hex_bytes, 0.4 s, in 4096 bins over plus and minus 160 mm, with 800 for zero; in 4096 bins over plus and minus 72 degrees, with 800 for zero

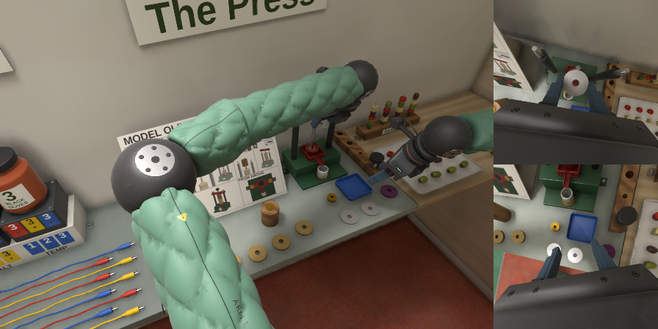R 326 599 576, -36 87 35, 70 0 71, 57. L 192 524 723, -19 86 47, 93 0 37, 45. Base. Camera 725, -4 69 73, 100 6 0

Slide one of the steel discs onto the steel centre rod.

80280980A8008008007BA93F805905800800800A20800800800
